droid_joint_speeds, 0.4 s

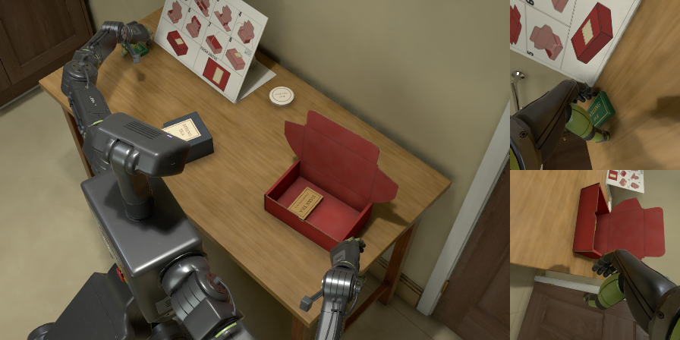R joints 39 84 -39 130 79 -42 -43, 436 -267 110, 60 -14 -79, 24 97 1, 50, tips 15 14 124, 21 79 125, 4 79 125, -12 80 122, -27 82 109. L joints 64 87 -85 44 110 -30 -48, 344 849 17, -9 46 -88, -98 -18 0, 81, tips 15 1 125, 21 -94 125, 4 -94 125, -13 -95 122, -28 -95 107. Torso joints 325. Base. Camera -154 -780 1497, 31 52 -80, 85 -52 -1

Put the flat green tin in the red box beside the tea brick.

[0.00, -0.01, 0.00, 0.00, -0.01, -0.01, 0.01, 0.48, 0.000, 0.000, 0.000, 0.000, 0.000, 0.000, 0.000, 0.000, 0.000, 0.000, 0.000, 0.000, 0.000, 0.000, 0.000, -0.02, -0.01, -0.01, -0.01, 0.04, 0.01, -0.02, 0.20, 0.000, -0.016, 0.000, 0.001, 0.016, 0.000, 0.000, 0.015, 0.000, 0.000, 0.017, 0.000, 0.000, 0.014, 0.002, 0.000, 0.000, 0.000, 0.000]
